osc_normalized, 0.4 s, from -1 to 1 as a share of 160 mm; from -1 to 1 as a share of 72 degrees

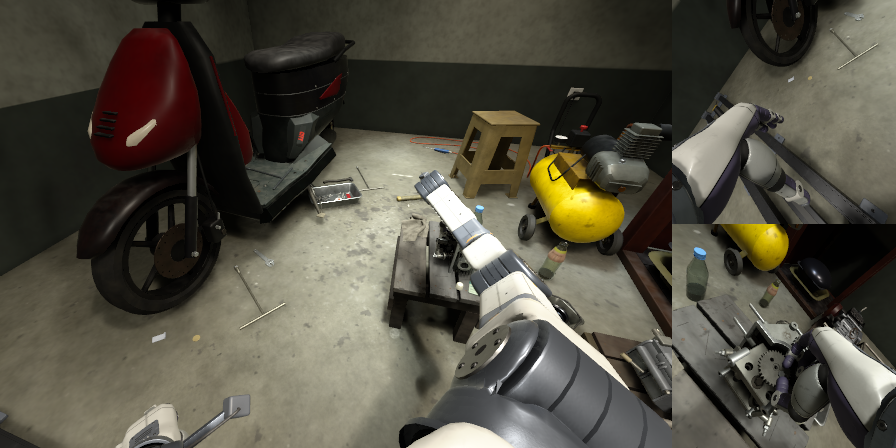R 353 -807 340, -1 -9 -100, -62 -78 7, 6, tips 17 32 106, 18 61 109, 7 45 63, -10 43 56, -22 42 51. L 382 11 347, 0 0 -100, -100 0 0, 96, tips 15 12 123, 21 -106 124, 4 -106 125, -13 -107 122, -28 -104 102. Base. Camera 113 -61 888, 58 -56 -59, -69 -72 0

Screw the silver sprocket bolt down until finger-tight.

[0.005, -0.014, -0.010, 0.001, 0.042, 0.507, 0.88, 0.000, 0.006, 0.000, 0.003, 0.000, -0.004, 0.000, -0.006, 0.032, 0.000, -0.005, 0.008, 0.005, -0.013, 0.026, 0.000, 0.000, 0.000, 0.000, 0.000, 0.000, -1.00, 0.000, 0.000, 0.000, 0.000, 0.000, 0.000, 0.000, 0.000, 0.000, 0.000, 0.000, 0.000, 0.000, 0.000, 0.000, 0.000, 0.000, 0.000]
